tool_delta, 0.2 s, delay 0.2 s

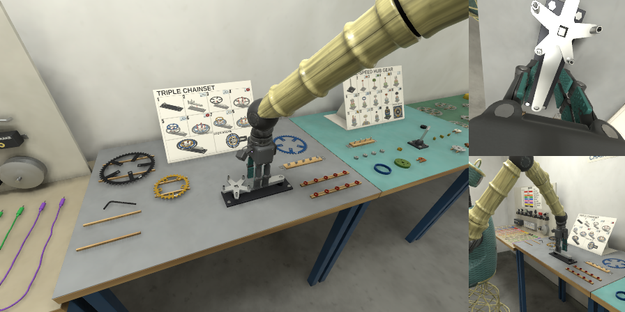R 78 465 512, 1 100 1, -33 -1 94, 42. Base. Camera 1383, 0 59 81, 100 0 0

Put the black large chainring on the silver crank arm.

R500501470500500500500
